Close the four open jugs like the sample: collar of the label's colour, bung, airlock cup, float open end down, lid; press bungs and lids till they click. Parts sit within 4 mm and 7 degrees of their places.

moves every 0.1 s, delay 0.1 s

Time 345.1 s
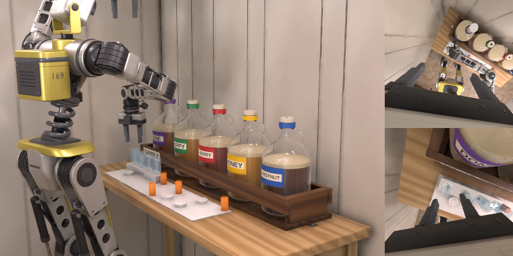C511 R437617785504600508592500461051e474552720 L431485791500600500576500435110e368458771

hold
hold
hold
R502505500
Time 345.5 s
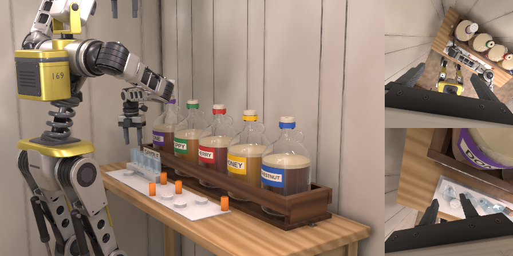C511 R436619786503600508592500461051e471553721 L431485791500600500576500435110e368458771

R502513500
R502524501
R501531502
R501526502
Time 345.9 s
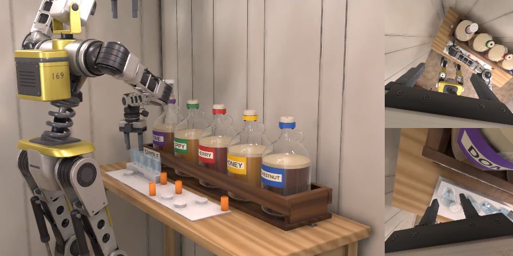C511 R437627787504600507592500461051e469556720 L431485791500600500576500435110e368458771

R500515501
R500506500501500500500
hold
hold
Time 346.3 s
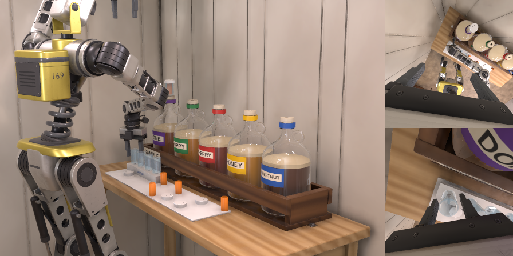C511 R437632787503600508592500462051e466559720 L431485791500600500576500435110e368458771

R500500500500500500477
hold
hold
hold
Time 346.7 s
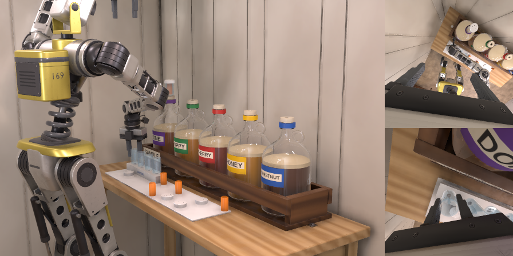C511 R437633787503600508592500462037e466559720 L431485791500600500576500435110e368458771

R500498501
R500490501
R500479500
R499468496e515485501
R499460492
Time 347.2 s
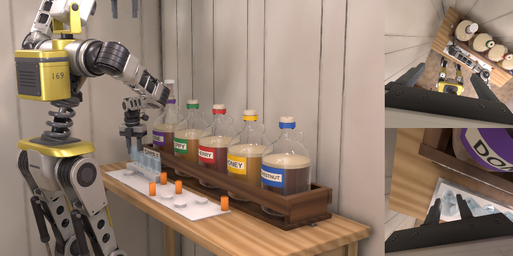C511 R437628787503600508592500462037e468557720 L431485791500600500576500435110e368458771

R502455489
R507453488499501500500
R512452489499502500500
R516453490499503500500e521478494
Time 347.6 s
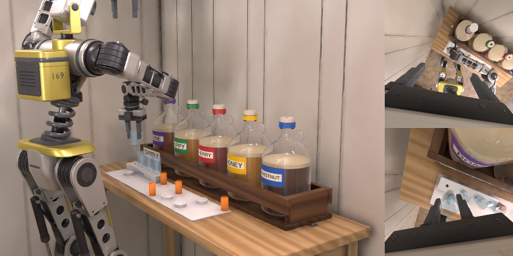C511 R438609783504600508592500461037e477550719 L431485791500600500576500435110e368458772

R520454491499503500500e520478493
R523455492500503500500e519478492
R526456493500503500500
R528458493500503500500
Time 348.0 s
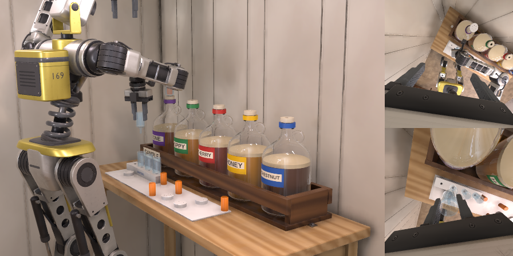C511 R446588779504600508590500457037e486540716 L431485791500600500576500435110e368458772

R530460493499503500500
R531461493499503500500
R533462493500503500500e515473488
R535464493500503500500e517469483
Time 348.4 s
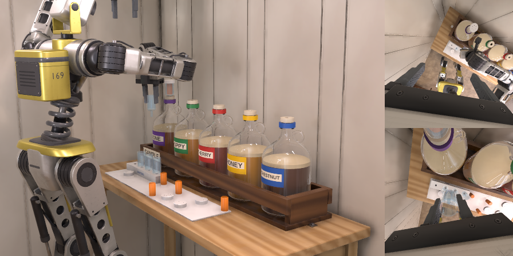C511 R459570775504600508588500453037e493532711 L431485791500600500576500435110e368458772

R538467492500503500500e515471483
R540470492500503500500e513473481
R542474491500504500500e512478480
R544479490
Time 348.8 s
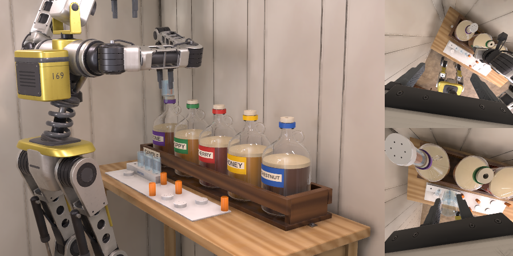C511 R476555772504600508586501449037e500519703 L431485791500600500576500435110e368458771

R544487489499502499500
R542495488500503499500
R534502490
R523506492500502500500 L500500500
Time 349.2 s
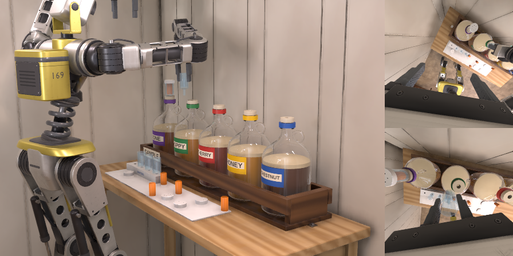C511 R494549767505600507584500445037e504515695 L431485791500600500576500435110e368458772

R511505496
R503502499
hold
hold
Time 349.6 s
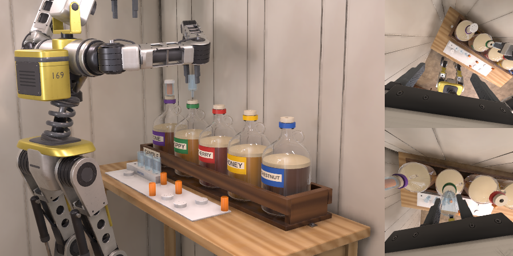C511 R501551765505600507583500444037e505517692 L431485791500600500576500435110e368458772

R500505500
R500509499
R500512499
R500512500
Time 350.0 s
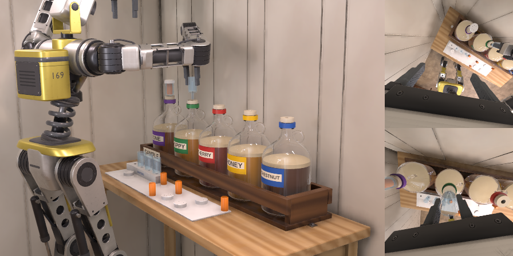C511 R501554765505600507583500444037e506518692 L431485791500600500576500435110e368458772

R500512500
R500512500
R500510500
R500507500
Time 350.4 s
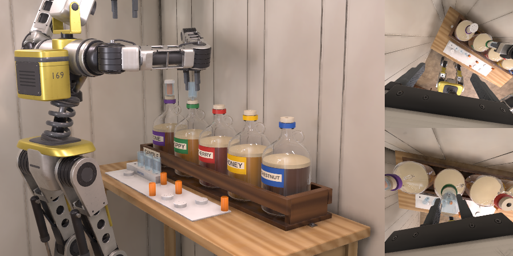C511 R501559765505600507583500444037e506520691 L431485791500600500576500435110e368458772

R500504500
hold
hold
R500500500500500500514
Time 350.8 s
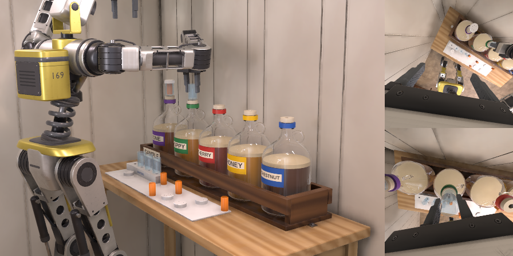C511 R501560765505600507583500444037e506521691 L431485791500600500576500435110e368458772

hold
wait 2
R500499500
R500490500
R498480499e499488502
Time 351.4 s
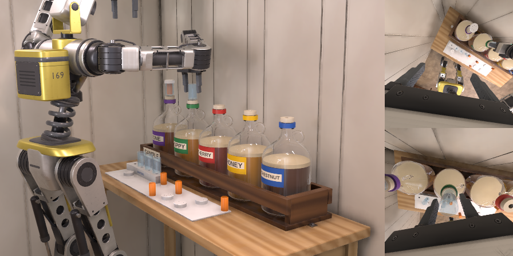C511 R501560765505600507583500444051e506521691 L431485791500600500576500435110e368458772

R490474496e500484499
R481472491e500485498 Le499500500
R468481488500499500500e500484497
R457497487499498500500e500490497
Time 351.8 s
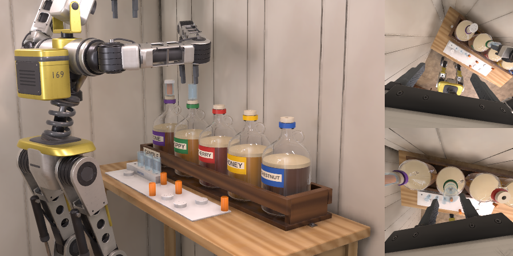C511 R497550763505600508583500444051e506515691 L431485791500600500576500435110e367458772

R454512491499498501500
R456525495498498501500
R462534500498497501500
R467539504499497501500
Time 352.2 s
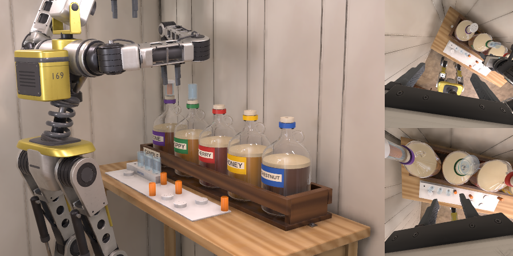C511 R478554759505600506584499446051e505515692 L431485791500600500576500435110e368458772

R471543507499497502500
R474545508499496502500
R477546509499496501500e490520516
R479546510499496501500e487522518
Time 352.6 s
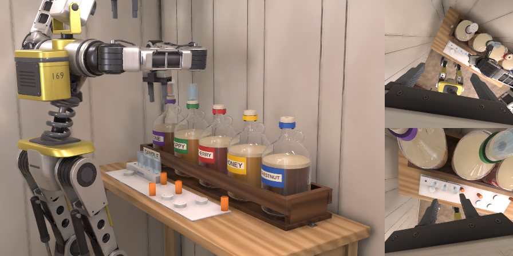C511 R464572762502600504587500451051e502524699 L431485791500600500576500435110e368458772

R480546511499497501500e486527516
R481547511499497501500e484529515
R482546512499496500500e483526514
R482546512499496500500e482523514
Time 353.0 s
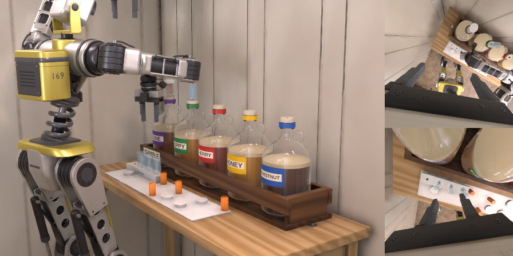C511 R456593766501600502590500455051e496535706 L431485791500600500576500435110e368458772

R483545512499497501500
R485542511500498501500
R488533508500498500500
R492523505500498500500
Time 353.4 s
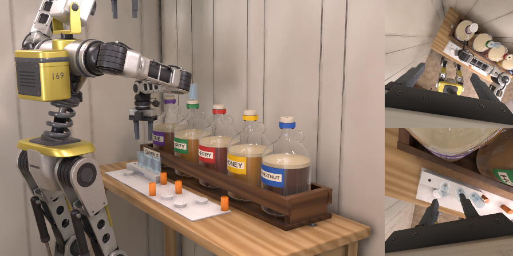C511 R448613771500600500592500460051e487546712 L431485791500600500576500435110e368458772

R496512503
hold
hold
hold
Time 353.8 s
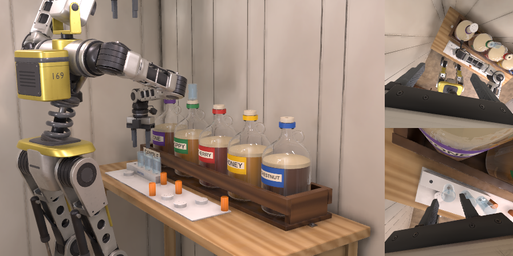C511 R446619773500600500592500461051e484549714 L431485791500600500576500435110e368458772

R500505501
R500513501
R500524500
R500531500
